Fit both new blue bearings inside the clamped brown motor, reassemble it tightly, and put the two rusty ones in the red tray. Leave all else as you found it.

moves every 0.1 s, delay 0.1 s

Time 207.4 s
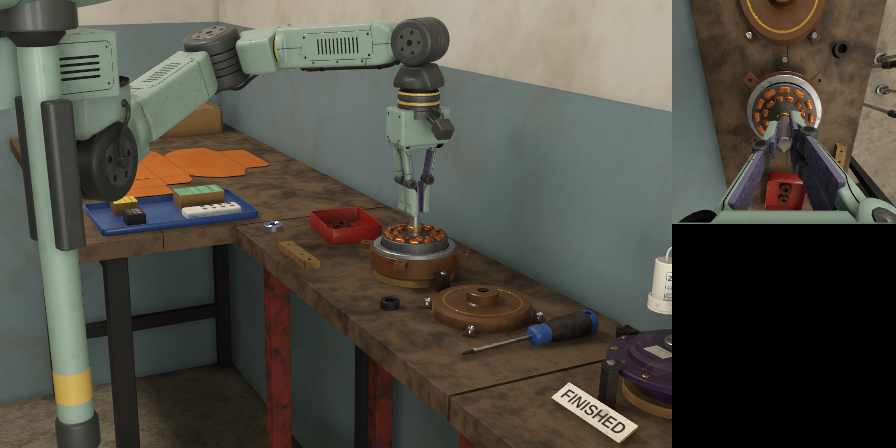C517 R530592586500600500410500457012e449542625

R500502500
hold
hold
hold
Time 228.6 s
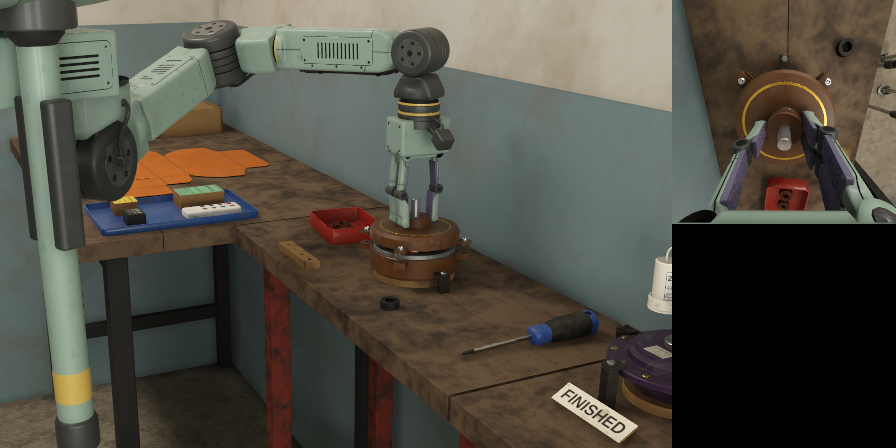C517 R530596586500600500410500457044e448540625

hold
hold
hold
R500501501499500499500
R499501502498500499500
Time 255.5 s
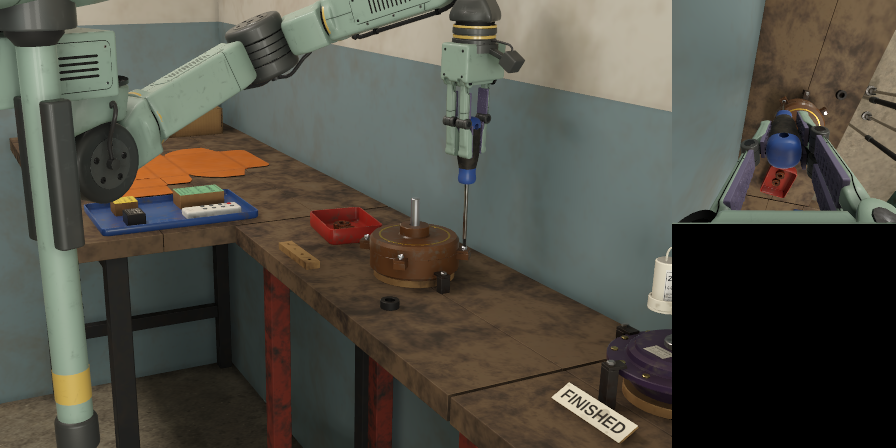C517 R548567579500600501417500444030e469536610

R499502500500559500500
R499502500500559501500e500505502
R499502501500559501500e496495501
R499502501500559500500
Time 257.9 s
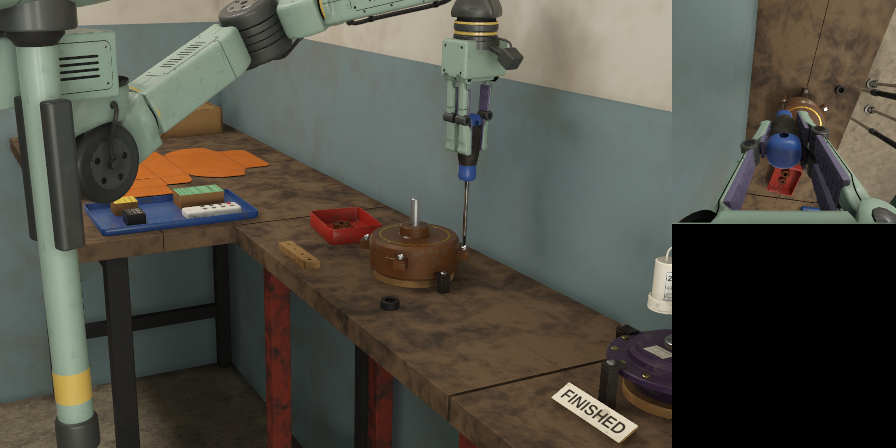C517 R548566579499600501426500433030e467528608

R500499501500442500500e498493497
R500499501500443500500e499497499
R500500501500443500500e498499501
R500500501500441500500e500502502
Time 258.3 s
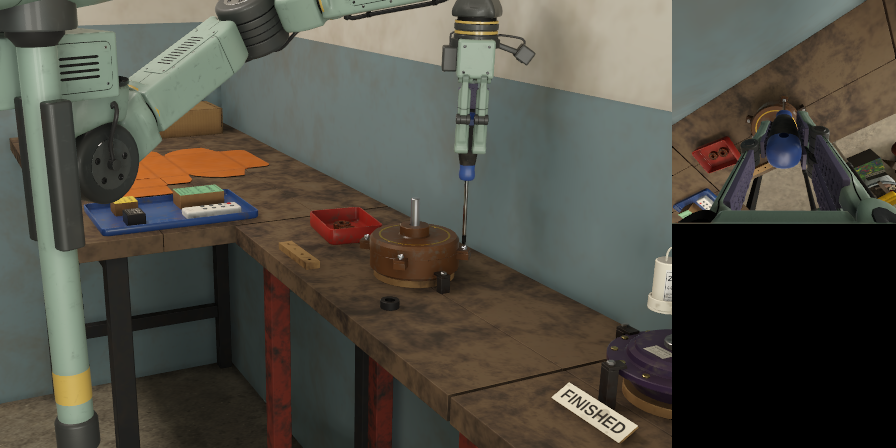C517 R548566579498600500503500400030e466525607

R500500500500442500500
R500500500500443500500e499500501
R499500500500443500500e499501502
R499500501500441500500e499504503
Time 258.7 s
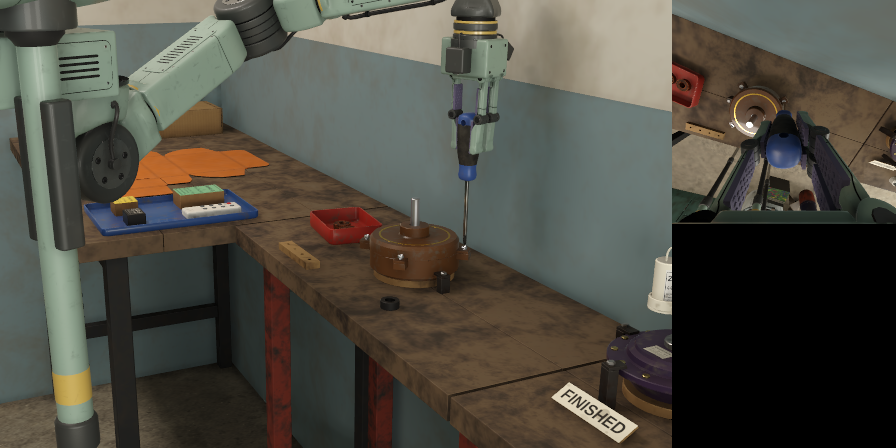C517 R548566579499600499578500437030e465525607

R499500501500442500500e499501502
R499500500500442501500e499500501
R499500500500446500500e499501502
R499503500500466500500
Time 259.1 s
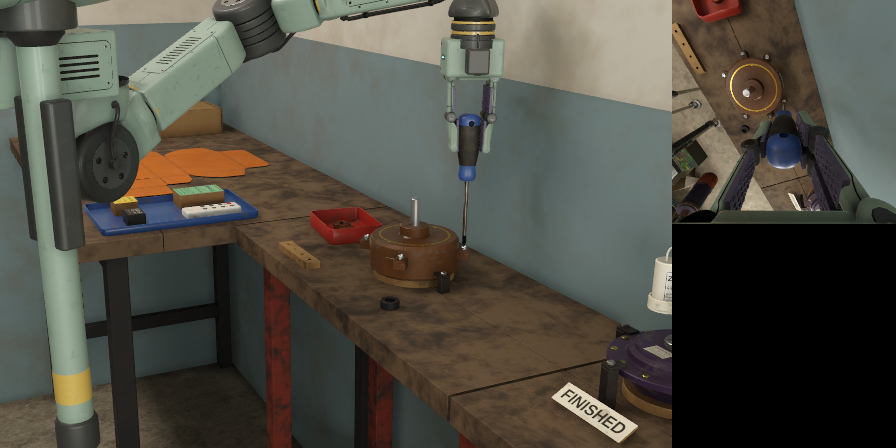C517 R548566580500600498598500519030e464526608

R500505500500492500500
R500504500500522500500
R501502500500545500500
R501502500500555500500
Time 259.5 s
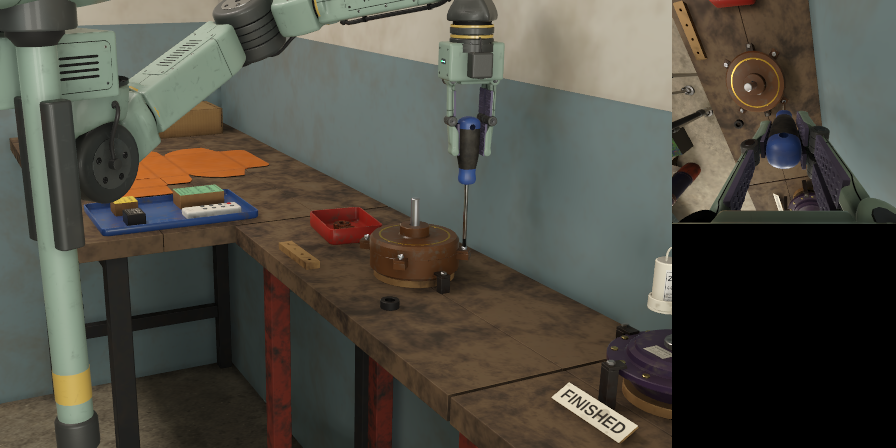C517 R548567580501600498599500515030e464527609

R501502500500559500500
R501502500500559500500
R501502500500559501500
R501502500500559501500
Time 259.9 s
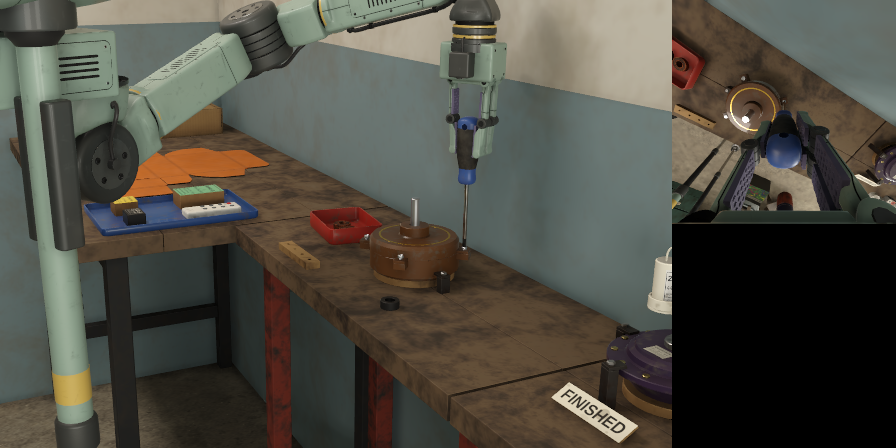C517 R548567579499600499576500435030e467532610

R500502500500559500500
R500502499500558500500
R500502499500558500500
R500502499500559501500e500502500
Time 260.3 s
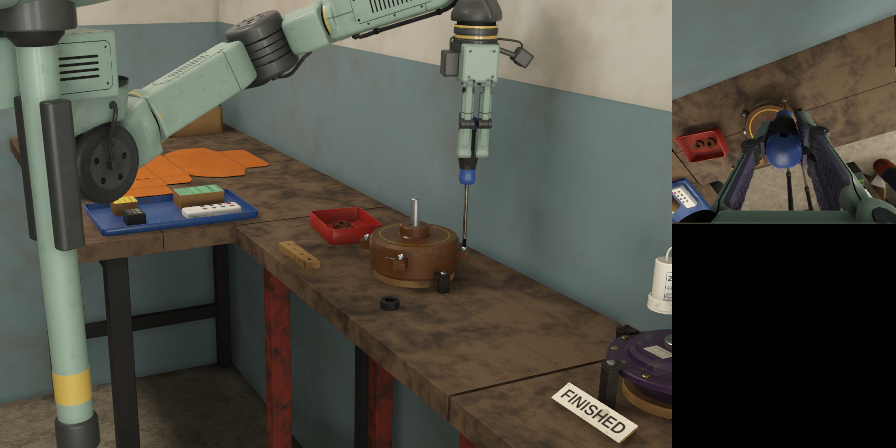C517 R549567579499600500500500400030e469535610

R500502500500559501500e498496499
R499502500500558501500
R499502499500558500500
R499502500501558500500e498500502
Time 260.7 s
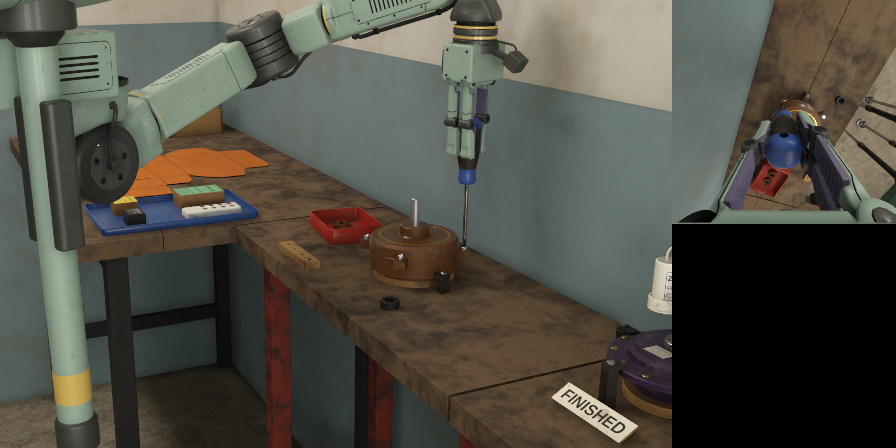C517 R548567579499600501423500436030e469535610

R499502500501558501500e496496501
R499502500500559501500
R499502500500559501500
R499502501500558501500e497498501
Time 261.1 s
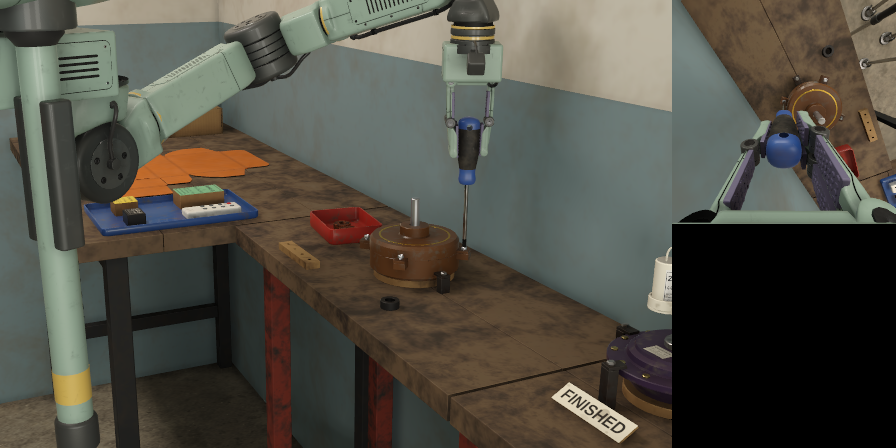C517 R548567579501600501401501517030e469536611

R499502501500559500500
R499502501500558500500
R500502501501555501500
R500502500501535501500
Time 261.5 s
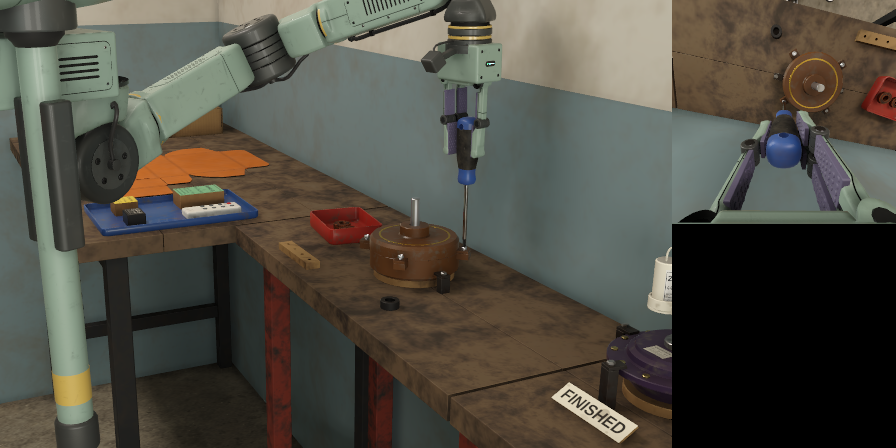C517 R548567579502600500448501586030e468537612

hold
hold
hold
R500498501
R500495500500496500500
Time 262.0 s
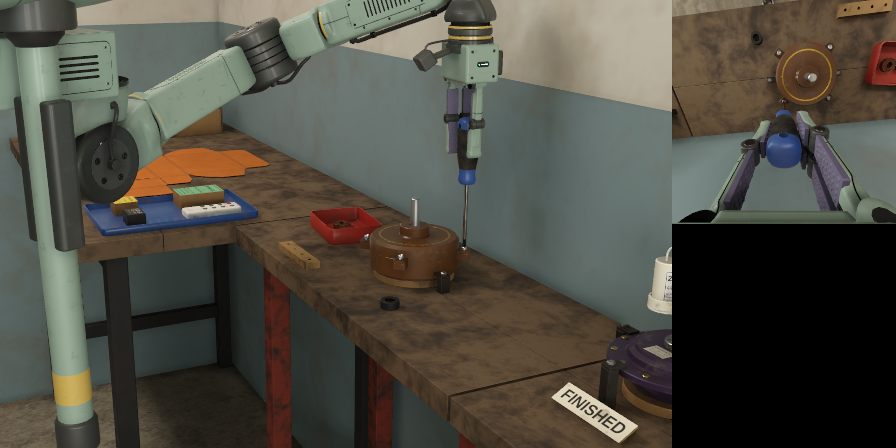C517 R548567579502600500467500594030e469538612

R500495500500476500500
R500497499501455500500
R501499499500445500500
R501500499500443500500
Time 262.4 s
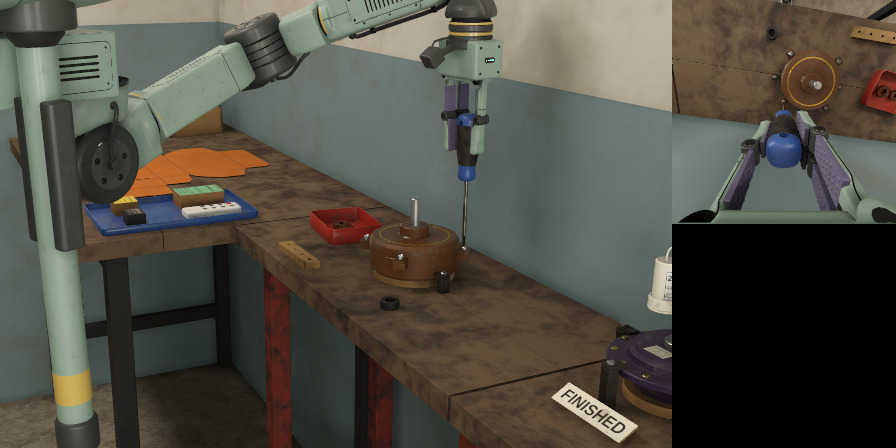C517 R548566579501600501436500577030e468536611

R501500500500441500500
R501500500500441500500
R501499500500442499500
R500500500500443500500
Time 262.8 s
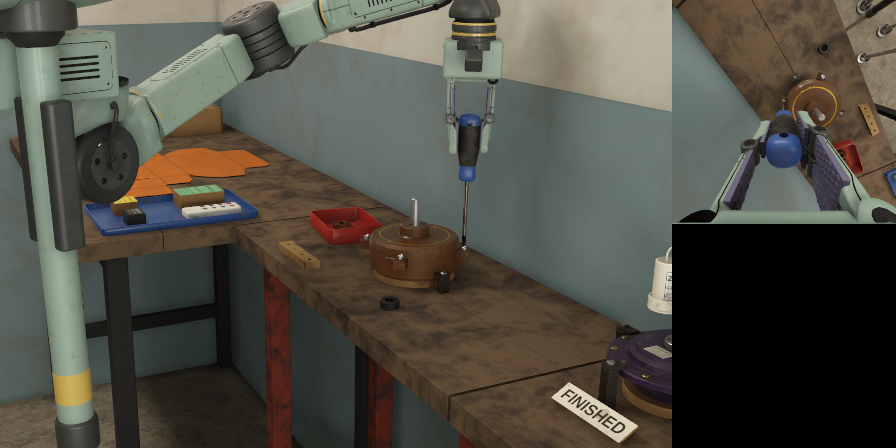C517 R548566579500600502400500502030e468531609

R500500501500442500500
R501500501500441500500
R501499501500443500500
R501499500500442499500e497493498
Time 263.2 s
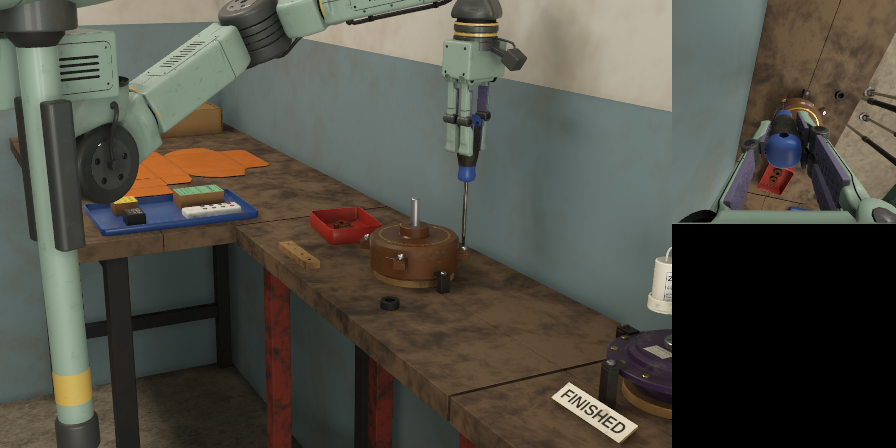C517 R548566579498600501433500425030e467527607

R500499501500441499500e497497501
R499500501500443500500e499499501
R500500501500442500500e500502501
R500500501500443500500
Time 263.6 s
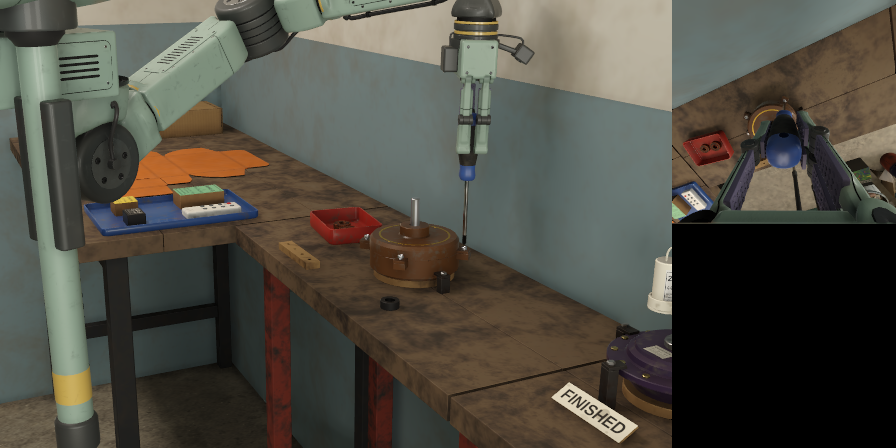C517 R548566579499600500514500401030e466525607

R499500501500442500500e499501502
R499500500500442500500
R499500500500442500500e499503503
R499499500500442500500e499503503
